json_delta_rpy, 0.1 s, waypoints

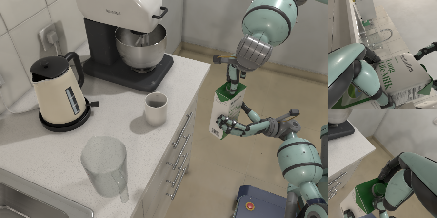R 483 50 195, -1 0 -100, 27 -96 0, 45, tips 15 16 124, 23 76 125, 7 77 125, -10 40 66. L 468 56 96, 92 -22 34, -24 -97 3, 84, tips 13 3 125, 19 -97 126, 2 -95 127, -14 -96 123. Camera 412 740 761, 28 -64 -71, -92 -40 0

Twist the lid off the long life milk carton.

{"right": {"position": {"x": -0.5, "y": 0.0, "z": 0.4}, "rotation": {"roll": 0.0, "pitch": -0.1, "yaw": 0.2}, "grip": 0.21, "thumb": {"thumb_x": 0.1, "thumb_y": 13.3, "thumb_z": 0.0}, "index": {"index_x": 0.0, "index_y": -12.8, "index_z": 0.0}, "middle": {"middle_x": 0.0, "middle_y": -14.0, "middle_z": 0.0}, "ring": {"ring_x": 0.0, "ring_y": 0.0, "ring_z": 0.1}}, "left": {"position": {"x": 0.1, "y": 0.0, "z": 1.0}, "rotation": {"roll": -0.1, "pitch": -0.2, "yaw": 0.0}, "grip": 0.72, "thumb": {"thumb_x": 4.6, "thumb_y": -39.9, "thumb_z": 0.1}, "index": {"index_x": 0.0, "index_y": 19.1, "index_z": 2.0}, "middle": {"middle_x": 0.9, "middle_y": 16.9, "middle_z": -1.2}, "ring": {"ring_x": 1.0, "ring_y": 7.4, "ring_z": 1.2}}}
